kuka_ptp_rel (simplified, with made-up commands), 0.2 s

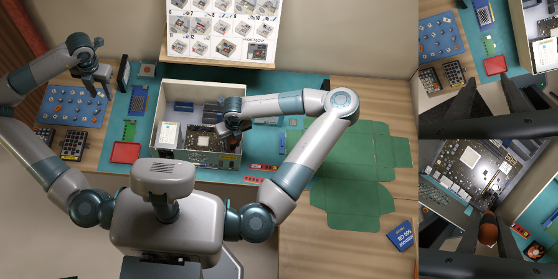R joints 109 37 -114 131 -85 72 -118, 443 -159 1016, -2 -1 -100, 47 -88 0, 29. L joints 111 57 -85 114 -69 106 -126, 499 318 1218, 0 0 -100, -12 -99 0, 50. Torso joints 761. Base. Camera -240 -150 2401, 45 5 -89, 9 -100 -1

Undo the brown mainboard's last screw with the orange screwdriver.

R: PTP_REL {A1 -0.31, A2 -0.05, A3 0.32, A4 -0.13, A5 0.06, A6 0.36, A7 -22.19}
R: GRIP(20.2)
